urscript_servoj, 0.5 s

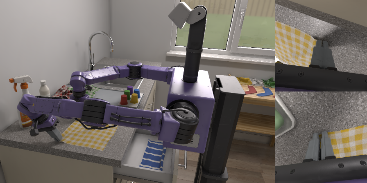R joints 88 17 90 65 55 108 105, 602 -75 923, 0 0 -100, -100 2 0, 8. L joints 100 14 54 40 1 -112 -35, 604 156 934, -34 -27 -90, 94 -1 -35, 2. Torso joints 732. Base. Camera 97 902 1555, 17 -90 -41, -98 -21 4
servoj([1.5444, 0.2964, 1.5643, 1.1288, 0.9560, 1.8767, 1.8245]) # right
rq_move(234) # right
servoj([1.7449, 0.2472, 0.9351, 0.6926, 0.0190, -1.9574, -0.6080]) # left
rq_move(250) # left
set_torso([0.732])
set_base([0.000, 0.000, 0.0000])

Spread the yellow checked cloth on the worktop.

servoj([1.5439, 0.3244, 1.5589, 1.1450, 0.9560, 1.8758, 1.8138]) # right
rq_move(231) # right
servoj([1.7433, 0.2446, 0.9347, 0.6866, 0.0194, -1.9616, -0.6077]) # left
rq_move(254) # left
set_base([0.000, 0.000, 0.0001])
